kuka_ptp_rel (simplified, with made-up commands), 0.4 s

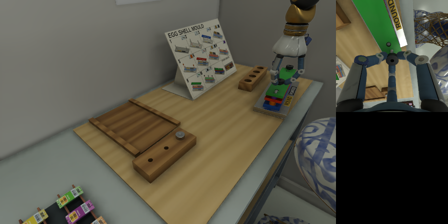R joints 17 10 -10 130 3 40 -164, 354 -147 140, 0 0 -100, -70 71 0, 25, tips 0 -20 146, 18 10 146, -17 10 146. Torso joints 550. Base. Camera 203 545 425, 60 -58 -55, -72 -69 -5

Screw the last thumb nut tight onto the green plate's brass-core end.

PTP_REL {A1 -4.21, A2 1.70, A3 -4.09, A4 0.87, A5 0.94, A6 -2.66, A7 -1.12}
GRIP(10.0)
